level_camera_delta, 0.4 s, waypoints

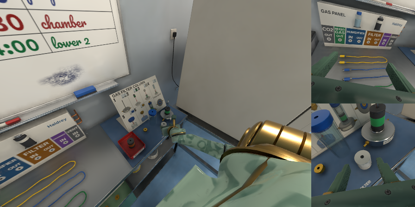R 72 595 460, -22 61 76, 96 0 28, 60. L -514 446 -83, -47 31 82, 87 0 50, 110. Base. Head -37 40. Camera 658, 0 64 77, 100 0 0

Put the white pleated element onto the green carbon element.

R487531540500500500500 L500500500 B500500500
